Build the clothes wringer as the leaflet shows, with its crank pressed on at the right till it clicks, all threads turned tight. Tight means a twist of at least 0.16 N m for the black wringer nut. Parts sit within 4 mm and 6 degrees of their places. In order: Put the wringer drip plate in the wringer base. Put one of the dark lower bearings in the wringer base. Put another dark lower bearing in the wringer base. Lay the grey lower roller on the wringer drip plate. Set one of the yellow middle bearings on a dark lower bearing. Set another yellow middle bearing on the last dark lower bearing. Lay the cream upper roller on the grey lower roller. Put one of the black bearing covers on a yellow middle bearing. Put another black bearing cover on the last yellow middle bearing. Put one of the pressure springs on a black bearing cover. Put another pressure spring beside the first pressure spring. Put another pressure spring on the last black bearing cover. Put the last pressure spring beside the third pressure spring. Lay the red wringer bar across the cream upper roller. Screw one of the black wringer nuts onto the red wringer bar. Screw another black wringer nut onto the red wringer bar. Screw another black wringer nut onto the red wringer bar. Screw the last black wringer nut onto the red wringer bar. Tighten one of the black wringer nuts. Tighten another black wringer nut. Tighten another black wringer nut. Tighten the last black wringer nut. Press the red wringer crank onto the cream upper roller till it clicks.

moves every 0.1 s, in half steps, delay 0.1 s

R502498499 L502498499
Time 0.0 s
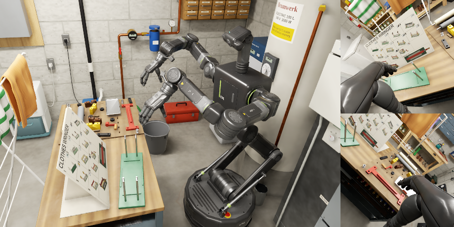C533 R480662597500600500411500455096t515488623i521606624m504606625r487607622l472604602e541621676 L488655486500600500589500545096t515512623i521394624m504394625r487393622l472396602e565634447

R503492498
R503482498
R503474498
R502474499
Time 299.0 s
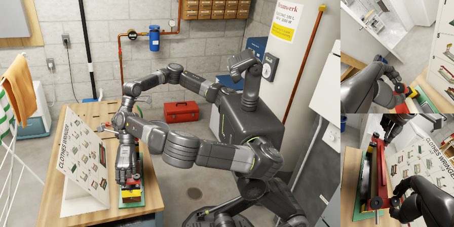C533 R454679485500600501466501406029t515525624i524569625m507569625r490541566l479539559e511636566 L463680418500600500491500600028t515475625i524431625m507432626r490460566l479461560e514616389

R503498498498436501500t500504500i500495500m500495500 L503498498500440500500t500501500i500505500m499500500
Rt500499500m499500500 Li500503500
Rt500504499i500499499m500498499 Lt501494498i499502499m500504498r500500499l500500499
Rt501512497i499497499m500496498r500500497l500500498 L504496500500500500500t501487497i499505498m500507498r500500497l500500497
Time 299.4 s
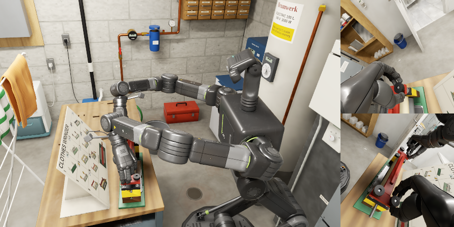C533 R453680485500600499511499401022t515527625i524564626m506564626r490541566l479539559e506644558 L462680418500600500448500586023t515473624i524436626m506434626r490460566l479461560e512619396

Rt502516495i499496498m500494497 Lt501490498i499504499m500505499
Rt501512497m500495498r500500497l501500497 Lt500489497i499506498m500505498r500500497
R502496496502526499500i499495499m499494498r500500497 L503498498501526502500r500500497l501499498
R502496496503566501500r500500497l501501497 L502498496501566502500r500500497l501499498e515468475
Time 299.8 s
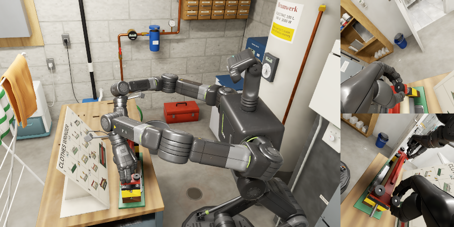C533 R454680485500600499511499401020t515529624i523565625m507565625r490541563l479539557e506644558 L463680419500600500448500586020t515471624i524436625m506436625r490460563l479461557e512619396

R503496498501594502500r500500497e533472550 L502498496500594500500r500500497l501499498
R503498498498596501500 L503498498500598500500r500500497l500500498
R502498499498592501500t502512497i499494498m500494498r500501497l500500498 L501498497500592500500t501488497m500506498l500500498
R501498497500592500500t503514496i499493498m500492497l500500498 L501498497500590500500t500486496i499507498r500499497l500500498
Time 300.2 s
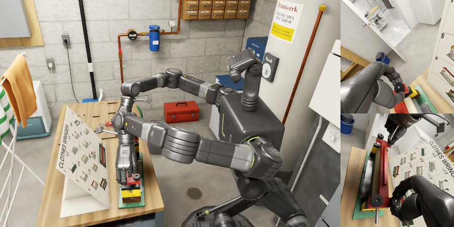C533 R454680485500600500457500410020t514529624i523564625m506564625r490540560l479540554e512639567 L463680418500600500502500600019t515471624i524436625m506437625r490460560l479460554e516613389

R501498497500592500500t503516496i499492498r499501497l500500498e501456495 L501498497500590500500t500487497i499506499l500499498e530482437
R501496497500592500500t503516495l500501498 L501498497500590500500t500489497i499505499m500505498
R501496497500596500500i499493498r499501499 L501498497502594499500r499499499
R501498497500606500500t502511497i499495498m500495498r500501499l500501499e467472443 L502498499502604499500t500488497l500499499e544508415
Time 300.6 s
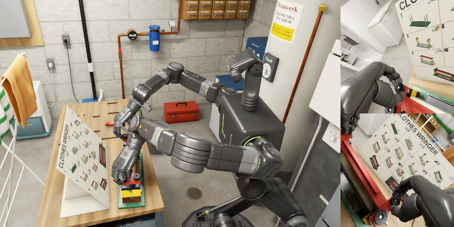C533 R454680485500600500412500453019t514530624i524564625m506564625r490541557l479540552e513632566 L463680418500600500562500579019t515471624i524437625m506437625r491459557l479459552e522609376

R501498497500612500500t503513496i499494498m500493497r500502499 L502498499503610501500t500485496i499506498m500506498r499499499
R501496497500612500500t503515495i499493498 L503498498501610502500t500483495i499507497m500507497r500499499e549526416
R502496499500610500500t503516495 L502498499501608502500r500498499
R502496499502600499500e465488409 L502498499500598500500t500484495i499507498
